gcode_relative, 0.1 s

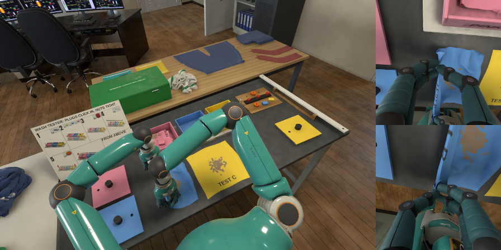R 332 62 85, -8 4 -100, 25 -97 -6, 0, tips 0 -6 144, 12 6 145, -12 3 144. L 525 64 87, 4 0 -100, 1 -100 0, 0, tips 0 6 143, 12 -7 145, -12 -6 145. Base. Camera -13 68 850, 66 -24 -71, -42 -90 -9

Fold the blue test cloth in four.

T1 G91 G1 X0.0 Y8.7 Z-7.5
T2 G91 G1 X-0.1 Y8.3 Z-7.5
